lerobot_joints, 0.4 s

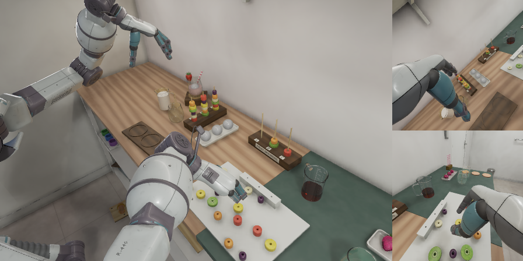R joints 125 45 -100 112 -135 94 -32, 809 -197 89, 44 17 -88, 36 -93 0, 24, tips 21 27 153, 22 89 155, 9 54 93. L joints 114 50 -38 112 68 -112 45, 689 274 398, 0 0 -100, -100 0 0, 119, tips 21 14 152, 30 -130 154, 6 -130 154. Torso joints 363. Base. Camera 584 -700 756, 19 78 -60, 94 -32 -11
{"right_j1.pos": 125.2, "right_j2.pos": 44.6, "right_j3.pos": -100.2, "right_j4.pos": 112.1, "right_j5.pos": -135.0, "right_j6.pos": 94.0, "right_j7.pos": -32.5, "right_grip.pos": 20, "right_thumb_x.pos": 21.0, "right_thumb_y.pos": 27.0, "right_thumb_z.pos": 153.4, "right_index_x.pos": 22.1, "right_index_y.pos": 88.6, "right_index_z.pos": 154.7, "right_middle_x.pos": 8.8, "right_middle_y.pos": 54.2, "right_middle_z.pos": 92.8, "left_j1.pos": 113.5, "left_j2.pos": 49.6, "left_j3.pos": -37.6, "left_j4.pos": 111.8, "left_j5.pos": 68.0, "left_j6.pos": -112.2, "left_j7.pos": 44.6, "left_grip.pos": 100, "left_thumb_x.pos": 21.5, "left_thumb_y.pos": 13.7, "left_thumb_z.pos": 151.9, "left_index_x.pos": 29.9, "left_index_y.pos": -129.6, "left_index_z.pos": 153.6, "left_middle_x.pos": 5.8, "left_middle_y.pos": -130.1, "left_middle_z.pos": 154.5, "t1.pos": 363.4, "forward.pos": 0.0, "left.pos": 0.0, "turn_left.pos": 0.0}

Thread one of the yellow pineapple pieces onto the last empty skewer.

{"right_j1.pos": 124.1, "right_j2.pos": 49.0, "right_j3.pos": -101.2, "right_j4.pos": 117.2, "right_j5.pos": -136.8, "right_j6.pos": 93.7, "right_j7.pos": -32.0, "right_grip.pos": 20, "right_thumb_x.pos": 21.1, "right_thumb_y.pos": 27.2, "right_thumb_z.pos": 153.4, "right_index_x.pos": 21.6, "right_index_y.pos": 88.9, "right_index_z.pos": 154.8, "right_middle_x.pos": 8.8, "right_middle_y.pos": 53.5, "right_middle_z.pos": 92.5, "left_j1.pos": 113.5, "left_j2.pos": 49.7, "left_j3.pos": -37.6, "left_j4.pos": 111.7, "left_j5.pos": 68.0, "left_j6.pos": -112.2, "left_j7.pos": 44.5, "left_grip.pos": 100, "left_thumb_x.pos": 21.5, "left_thumb_y.pos": 13.7, "left_thumb_z.pos": 151.9, "left_index_x.pos": 29.9, "left_index_y.pos": -129.6, "left_index_z.pos": 153.6, "left_middle_x.pos": 5.8, "left_middle_y.pos": -130.1, "left_middle_z.pos": 154.5, "t1.pos": 363.4, "forward.pos": 0.1, "left.pos": 0.0, "turn_left.pos": 0.0}
